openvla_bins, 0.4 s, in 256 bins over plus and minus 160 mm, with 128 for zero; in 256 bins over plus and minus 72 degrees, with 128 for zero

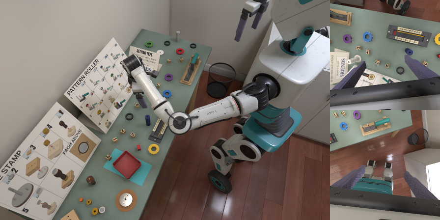R 390 -374 1062, -1 55 83, 73 -57 38, 128. L -101 -82 1116, 12 39 91, 0 92 -39, 128. Base. Camera 1859, 0 -55 -83

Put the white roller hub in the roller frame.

128 128 128 128 128 128 255 120 100 143 116 124 133 255 128 128 128
